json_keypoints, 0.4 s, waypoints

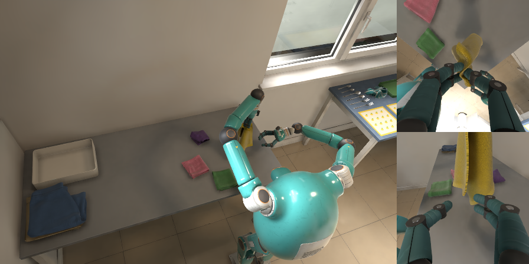R 473 -84 182, 11 91 -40, 99 -12 0, 40, tips 0 -29 145, 12 28 146, -12 29 146. L 503 43 350, 0 1 -100, 68 -73 -1, 0, tips 0 10 145, 12 -6 146, -12 -6 147. Base. Camera -434 759 1567, 60 -26 -76, -32 -95 7
{"right": {"points": [460.0, -192.9, 230.4, 444.0, -80.3, 181.9, 503.0, -87.6, 182.0], "thumb": [0.0, -28.5, 144.6], "index": [11.5, 27.5, 145.8], "middle": [-11.5, 28.7, 146.2]}, "left": {"points": [503.0, 41.3, 469.6, 510.0, 35.7, 349.5, 496.4, 50.3, 349.7], "thumb": [0.0, 9.9, 145.0], "index": [11.5, -5.7, 146.5], "middle": [-11.5, -6.3, 146.7]}, "base": [0.0, 0.0, 0.000]}

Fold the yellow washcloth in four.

{"right": {"points": [470.3, -161.5, 219.6, 450.8, -45.9, 180.3, 510.2, -51.1, 180.7], "thumb": [0.0, -28.7, 145.5], "index": [11.5, 27.9, 146.9], "middle": [-11.5, 28.0, 147.1]}, "left": {"points": [503.1, 41.4, 469.4, 510.1, 35.8, 349.3, 496.4, 50.4, 349.5], "thumb": [0.0, -19.3, 126.9], "index": [11.5, 18.2, 132.9], "middle": [-11.5, 17.3, 133.1]}, "base": [-0.2, 0.2, 0.000]}
